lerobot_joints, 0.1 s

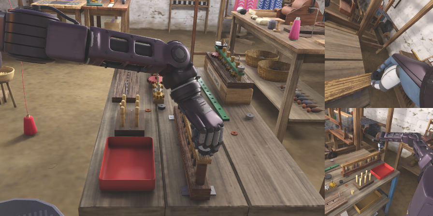R joints 107 65 -123 67 -113 64 -104, 529 -553 128, 0 0 -100, 42 -91 0, 12, tips 13 22 104, 13 56 105, 6 36 61, -8 34 54, -18 33 49. Torso joints 616. Base. Camera 218 -1013 482, 37 82 -43, 92 -39 5
{"j1.pos": 107.2, "j2.pos": 64.8, "j3.pos": -122.5, "j4.pos": 66.5, "j5.pos": -113.3, "j6.pos": 64.3, "j7.pos": -103.9, "grip.pos": 15, "thumb_x.pos": 12.8, "thumb_y.pos": 21.6, "thumb_z.pos": 104.2, "index_x.pos": 12.7, "index_y.pos": 55.8, "index_z.pos": 104.9, "middle_x.pos": 5.6, "middle_y.pos": 36.3, "middle_z.pos": 60.6, "ring_x.pos": -8.3, "ring_y.pos": 33.5, "ring_z.pos": 53.7, "little_x.pos": -17.6, "little_y.pos": 33.0, "little_z.pos": 48.5, "t1.pos": 615.6, "forward.pos": 0.0, "left.pos": 0.0, "turn_left.pos": 0.0}

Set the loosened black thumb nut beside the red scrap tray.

{"j1.pos": 107.8, "j2.pos": 65.9, "j3.pos": -122.2, "j4.pos": 67.3, "j5.pos": -113.0, "j6.pos": 62.8, "j7.pos": -107.6, "grip.pos": 0, "thumb_x.pos": 13.6, "thumb_y.pos": 34.9, "thumb_z.pos": 100.6, "index_x.pos": 14.8, "index_y.pos": 44.3, "index_z.pos": 101.4, "middle_x.pos": 5.6, "middle_y.pos": 36.3, "middle_z.pos": 57.6, "ring_x.pos": -8.4, "ring_y.pos": 33.6, "ring_z.pos": 52.3, "little_x.pos": -16.6, "little_y.pos": 33.0, "little_z.pos": 46.5, "t1.pos": 615.6, "forward.pos": -0.1, "left.pos": 0.1, "turn_left.pos": 0.0}
